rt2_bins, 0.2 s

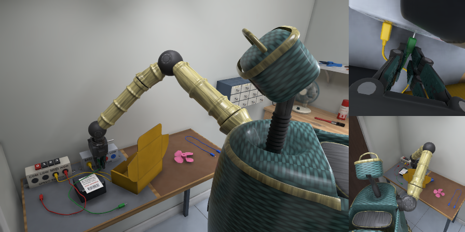R 832 -250 51, 11 -7 -99, -60 -80 -1, 13. Base. Camera 142 582 820, 29 -86 -42, -94 -33 3

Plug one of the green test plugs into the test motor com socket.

0 128 128 128 128 128 128 255 128 128 128
